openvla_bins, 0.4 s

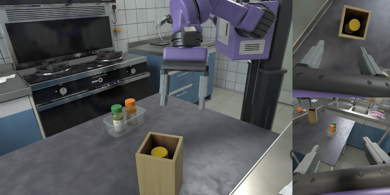R 126 -388 1037, -50 60 -62, -86 -41 31, 94. L 84 11 443, -6 100 7, -94 -8 34, 76. Camera 1138, -7 -91 -40

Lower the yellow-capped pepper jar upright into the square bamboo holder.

done
